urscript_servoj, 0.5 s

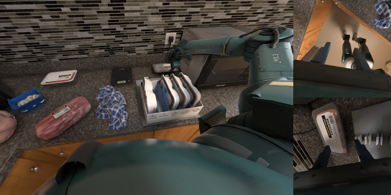R joints 105 64 -124 81 -104 47 136, 583 -497 1017, 50 -19 -85, -80 28 -53, 63. L joints 148 63 -108 120 130 -106 59, 298 258 1280, 1 0 -100, 0 -100 0, 59. Torso joints 482. Base. Head -29 49. Camera 98 -38 1407, 58 -32 -75, -48 -88 0
servoj([1.8363, 1.1235, -2.1597, 1.4136, -1.8208, 0.8155, 2.3691]) # right
rq_move(109) # right
servoj([2.5900, 1.0937, -1.8804, 2.0965, 2.2687, -1.8550, 1.0321]) # left
rq_move(117) # left
set_torso([0.482])
set_base([0.000, 0.000, 0.0000])
set_head([-0.4993, 0.8513])

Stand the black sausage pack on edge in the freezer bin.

servoj([1.8069, 1.1115, -2.1595, 1.3866, -1.8242, 0.7835, 2.3804]) # right
rq_move(108) # right
